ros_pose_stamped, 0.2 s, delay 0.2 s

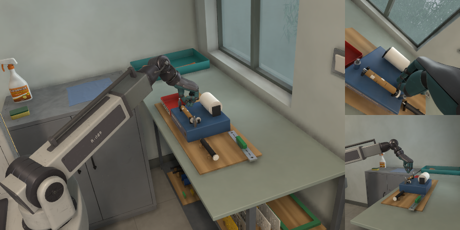R 651 302 153, -1 -1 -100, 100 -5 0, 0, tips 15 43 122, 23 51 120, 6 51 122, -9 31 78, -18 32 69. Camera 218 -816 787, 26 83 -49, 93 -36 -11
pose: {position: {x: 0.6513, y: 0.3020, z: 0.1532}, orientation: {x: 0.723, y: 0.690, z: -0.005, w: 0.001}}
gripper: {position: 0.0000}
thumb: {thumb_x: 0.0151, thumb_y: 0.0428, thumb_z: 0.1216}
index: {index_x: 0.0235, index_y: 0.0512, index_z: 0.1201}
middle: {middle_x: 0.0061, middle_y: 0.0512, middle_z: 0.1225}
ring: {ring_x: -0.0087, ring_y: 0.0313, ring_z: 0.0777}
little: {little_x: -0.0179, little_y: 0.0321, little_z: 0.0694}

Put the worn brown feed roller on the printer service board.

pose: {position: {x: 0.6522, y: 0.3389, z: 0.1281}, orientation: {x: 0.723, y: 0.691, z: -0.002, w: -0.001}}
thumb: {thumb_x: 0.0151, thumb_y: 0.0457, thumb_z: 0.1203}
index: {index_x: 0.0228, index_y: 0.0495, index_z: 0.1199}
middle: {middle_x: 0.0058, middle_y: 0.0492, middle_z: 0.1222}
ring: {ring_x: -0.0087, ring_y: 0.0300, ring_z: 0.0721}
little: {little_x: -0.0163, little_y: 0.0303, little_z: 0.0624}
